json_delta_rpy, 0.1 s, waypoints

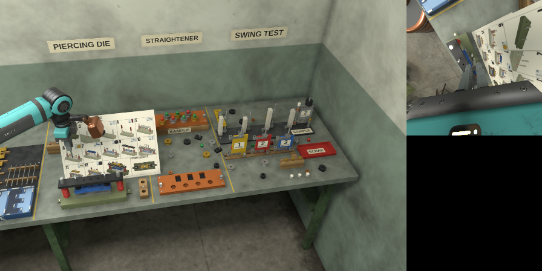R 508 -546 252, 0 0 -100, 99 -12 0, 11. Base. Camera -640 -883 1300, 73 -13 -67, -15 -99 3

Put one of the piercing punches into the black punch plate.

{"arm": {"position": {"x": -54.6, "y": -33.7, "z": -53.2}, "rotation": {"roll": 0.0, "pitch": 0.2, "yaw": -0.6}, "grip": 0.00}, "base": {"forward": -0.4, "left": -0.1, "turn_left": 0.0}}
